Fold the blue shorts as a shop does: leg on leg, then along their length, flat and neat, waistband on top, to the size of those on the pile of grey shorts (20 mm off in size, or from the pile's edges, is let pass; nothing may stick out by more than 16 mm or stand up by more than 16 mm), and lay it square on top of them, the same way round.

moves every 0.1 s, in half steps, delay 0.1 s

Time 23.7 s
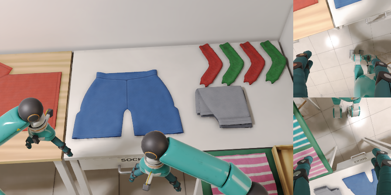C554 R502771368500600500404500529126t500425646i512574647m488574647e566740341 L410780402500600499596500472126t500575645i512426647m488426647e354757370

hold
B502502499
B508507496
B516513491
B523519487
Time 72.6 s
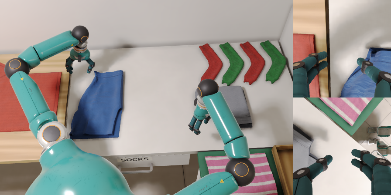C554 R549813445500600500429500430041t500470646i512528647m488528646e570773376 L414828533482598499598518505064t500541646i512460647m488460647e367772486

L504494501501484496500t500499500i500501500m500501500
L506492502501480498500t500494499i500505499m500505499
L506492502502478499500t500497500i500503500m500503500
L508492502503478497500t500495500i500503500m500503500
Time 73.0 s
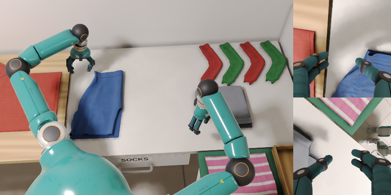C554 R549813445500600500429500430041t500470646i512528647m488528646e570773376 L415826533484599498597516519055t500536645i512464646m488464646e368771486

L506490502501476496500t500498500i500502500m500502500
L508490502501472496500t500496500i500503500m500503500
L510490501501470496500t500498500
L510490501501470496500t500496500i500503500m500503500
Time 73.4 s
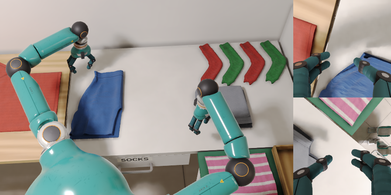C554 R549813445500600500429500430041t500470646i512528647m488528646e570773376 L417824534488599496591513539049t500533645i512467646m488467647e369771486

L510490503503470497500t500491498i500507499m500507499
L510490503503468497500t500499500i500501500m500501500
L510490501501468496500t500495499i500504499m500504499
L512492502501468496500t500502501i500501501m500501501
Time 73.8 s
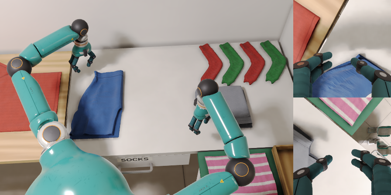C554 R549813445500600500429500430041t500470646i512528647m488528646e570773376 L419822534491599495580510559041t500528645i512470646m488470646e370771487

L512492502503466497500
L512492502503466497500
L512492502501466496500
L512494502501466496500
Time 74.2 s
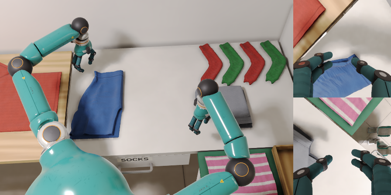C554 R549813445500600500429500430041t500470646i512528647m488528646e570773376 L422820534495600495562507578041t500529645i512471647m488471647e371771487

L512494502503466497500
L515496500504468495500
L515496500502468494500
L512496502501468496500
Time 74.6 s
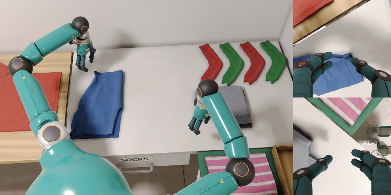C554 R549813445500600500429500430041t500470646i512528647m488528646e570773376 L425819535499600496541504591041t500529646i512471647m488471647e371771487

L512496502501470496500
L513498500503470497500
L513498500503472497500
L512498502501474496500
